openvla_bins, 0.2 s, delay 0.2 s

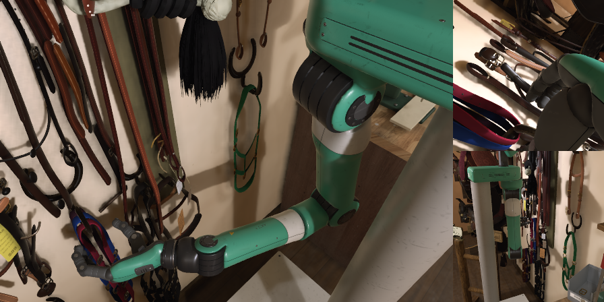R -299 211 790, -78 -45 44, -63 56 -54, 80, tips 21 8 153, 30 108 155, 6 108 154. Camera 1744, -1 -70 -72

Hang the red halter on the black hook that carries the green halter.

118 128 139 129 131 133 173 128 128 128 128 128 128 128 128 128
